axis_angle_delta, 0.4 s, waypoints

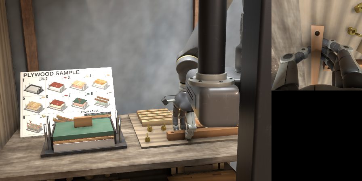R 459 145 854, 7 2 -100, 98 20 7, 26, tips 0 -28 175, 30 21 177, 0 21 177, -30 21 178. Base. Camera -628 272 1265, 98 6 -21, 5 -100 -3

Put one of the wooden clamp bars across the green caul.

position: -0.1 2.0 4.0; rotation: 0.30 -0.94 0.17 0.3; gripper: 1.1; thumb: 0.0 2.6 -1.0; index: 0.0 -1.2 -0.4; middle: 0.0 -1.3 -0.4; ring: 0.0 -1.3 -0.4
base: 0.1 0.0 0.0
